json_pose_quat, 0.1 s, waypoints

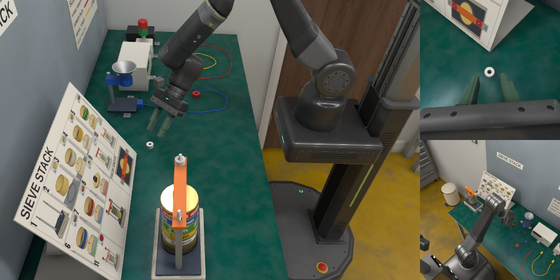R 582 56 851, 43 47 -77, 74 -67 0, 37. Base. Camera 485 902 1602, -7 -73 -68, -100 3 6
{"arm": {"position": [0.582, 0.056, 0.851], "rotation": [0.136, -0.860, -0.382, -0.310], "gripper": 0.037}, "base": [0.000, 0.000, 0.000]}

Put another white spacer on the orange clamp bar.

{"arm": {"position": [0.588, 0.063, 0.840], "rotation": [0.139, -0.860, -0.381, -0.310]}}
